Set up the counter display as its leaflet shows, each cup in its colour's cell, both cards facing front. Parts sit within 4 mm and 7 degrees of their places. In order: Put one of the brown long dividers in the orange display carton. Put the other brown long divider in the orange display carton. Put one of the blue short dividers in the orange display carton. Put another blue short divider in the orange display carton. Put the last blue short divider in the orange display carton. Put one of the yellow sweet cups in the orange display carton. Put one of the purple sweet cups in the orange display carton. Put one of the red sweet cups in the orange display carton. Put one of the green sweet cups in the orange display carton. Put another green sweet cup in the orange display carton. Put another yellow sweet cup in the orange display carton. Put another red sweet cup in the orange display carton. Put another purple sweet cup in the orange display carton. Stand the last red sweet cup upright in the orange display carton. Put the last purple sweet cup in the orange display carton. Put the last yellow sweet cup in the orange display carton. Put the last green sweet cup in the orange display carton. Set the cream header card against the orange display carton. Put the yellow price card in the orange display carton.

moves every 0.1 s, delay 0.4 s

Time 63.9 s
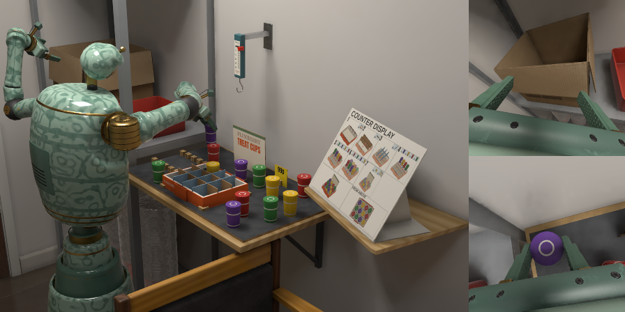C521 R476726922549582530552501415051e460675834 L300652969540540582563553443110e271701913

R497494438499517501500
R497494438499517501500
R496494439499518500500
R496493439499518500500
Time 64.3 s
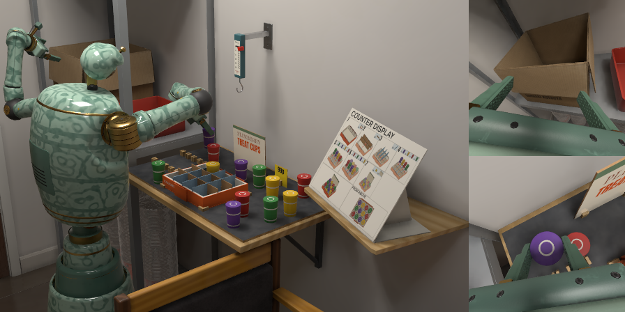C521 R474723897554582519531501405051e470666821 L300652969540540582563553443110e271701913

R496493439499517500500
R496493441499517501500
R496495450499514501500
R497496463499511500500
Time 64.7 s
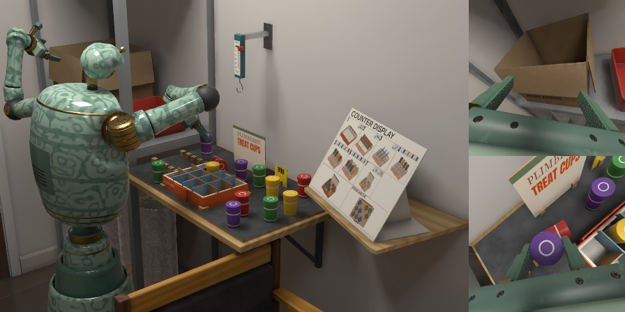C521 R472721871557582505507501400051e476659808 L300652969540540582563553443110e271701913

R499498480
R499499493
hold
hold
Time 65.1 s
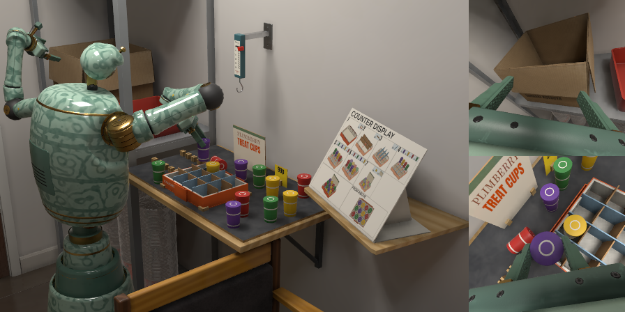C521 R471718850556583494487501401051e479655797 L300652969540540582563553443110e271701913

R501517499
R501534499
R500540500
R500535500
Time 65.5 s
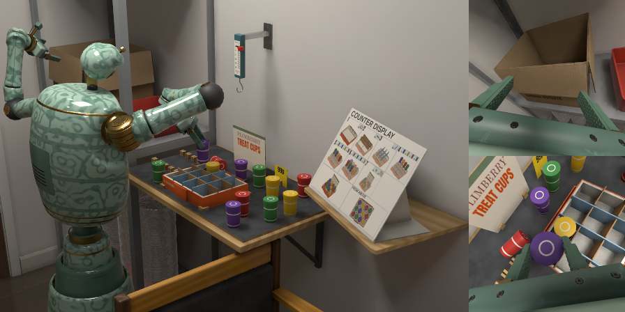C521 R470718849556583492486500401051e479655796 L300652969540540582563553443110e271701913

R499523499e501510505
R499511499e500505503
Re500502501
R500501500500500500510
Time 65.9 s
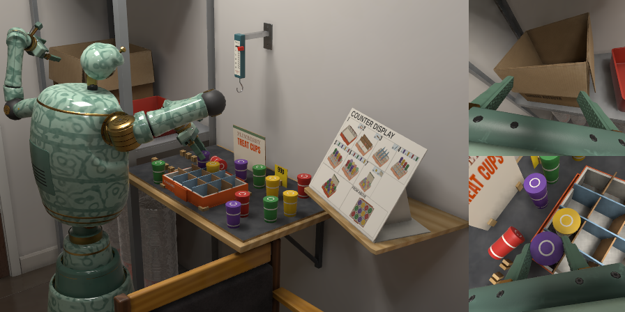C521 R471733849556582492485500401051e481664800 L300652969540540582563553443110e271701913

hold
hold
hold
R500497499
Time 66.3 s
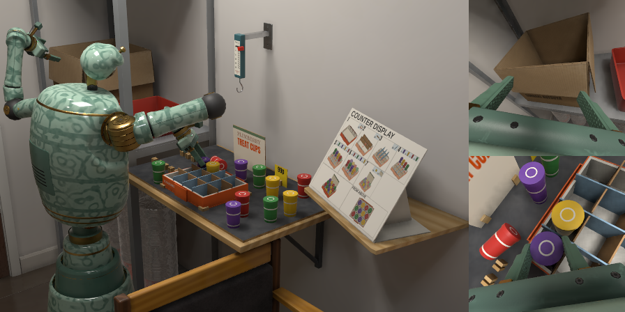C521 R471736849556582492486500401059e481665801 L300652969540540582563553443110e271701913

R501484499
R504471497
R515469489
R527475481
R527484481
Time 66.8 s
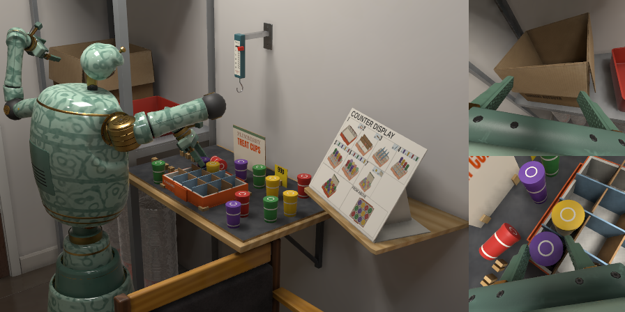C521 R471736848556582492486500401061e481663800 L300652969540540582563553443110e271701913

R518491487
R508495494499501500500
hold
hold
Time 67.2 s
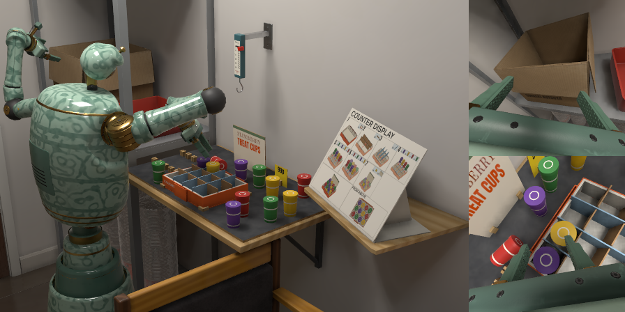C521 R478724843556582492486501401061e482656787 L300652969540540582563553443110e271701913

hold
B500499500
B499495503
B496487509
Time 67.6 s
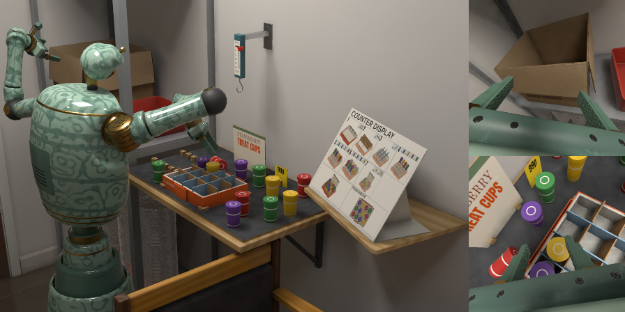C521 R482722841556583491485500401061e482656785 L300652969540540582563553443110e271701913

B493478515
B491469520
B489462525
B488456528
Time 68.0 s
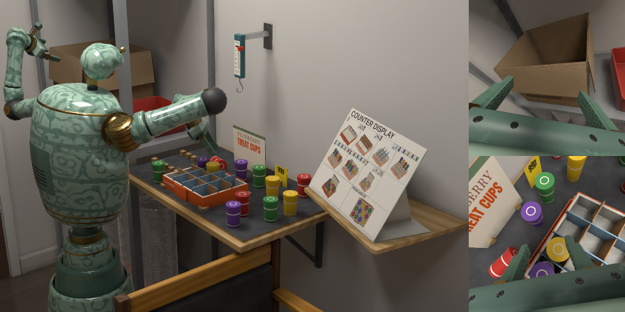C521 R482722841556583492486499401061e483656784 L299652968540540583564553444110e271701909

B487452531
B486450533
B486450533
B486452531
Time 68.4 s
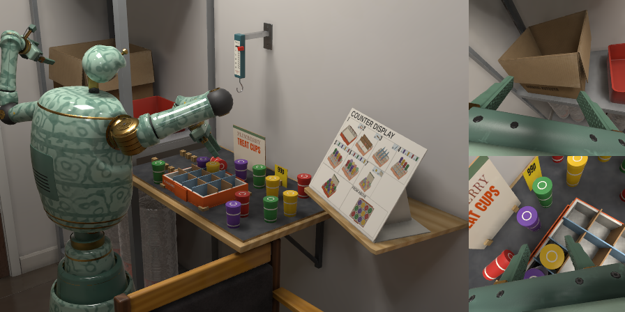C521 R485722835556583495492499400061e491656778 L295652950534540585567553448110e271701888

B487455529
B489461525
B491468520
B493477515
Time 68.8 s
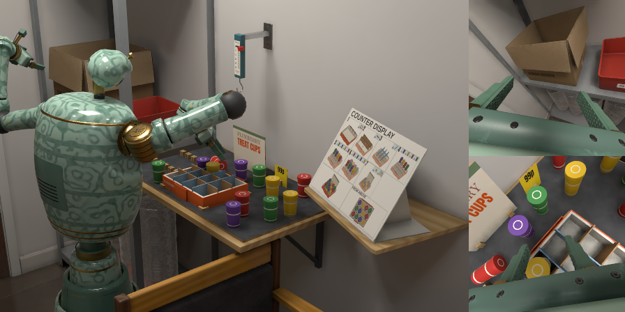C521 R491722826556583501502500400061e502656770 L290652923526540588572553455110e272701859

B496487509
hold
hold
hold
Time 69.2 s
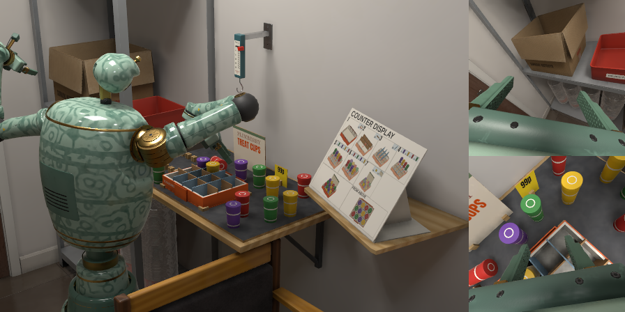C521 R496723821556583505509500400061e510656766 L289652903520540590575553460110e275701841

hold
hold
hold
hold
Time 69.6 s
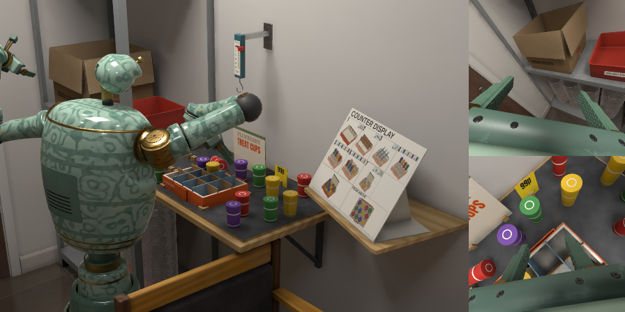C521 R496722820556583505510500400061e510656766 L289652901519540590575553460110e275701839

R523502495500502502511
R546503490500505505500
R557504487500506506500
R556504487500506506500
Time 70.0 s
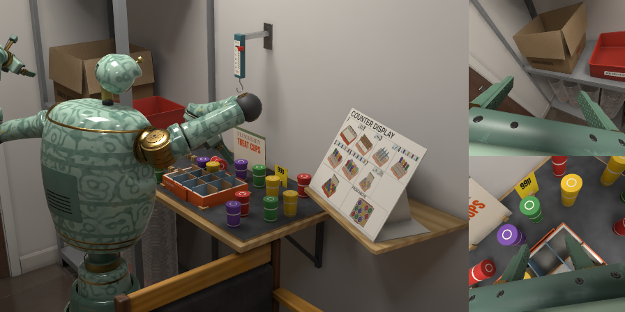C521 R496722820556583505510500400061e510656766 L289652901519540590575553460110e275701839

R555504488500506506500
R555504488500506506500
R556504488500506505500
R557504488500505505500
